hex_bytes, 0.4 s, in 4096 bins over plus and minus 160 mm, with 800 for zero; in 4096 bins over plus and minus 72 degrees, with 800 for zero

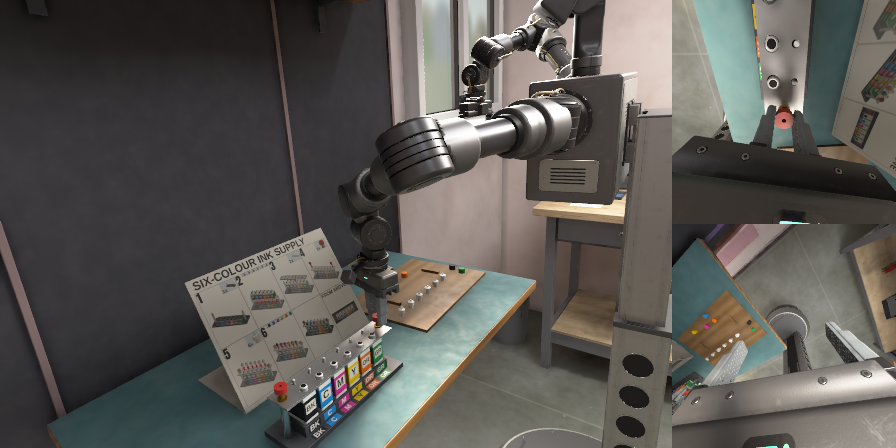R 481 176 1513, 0 100 0, 89 0 46, 110. L 46 482 856, 0 100 0, -57 0 82, 23. Base. Camera 606, -3 28 96, 100 10 0

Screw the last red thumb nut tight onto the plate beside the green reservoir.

800800800800800800000800800800800800800A75800800800
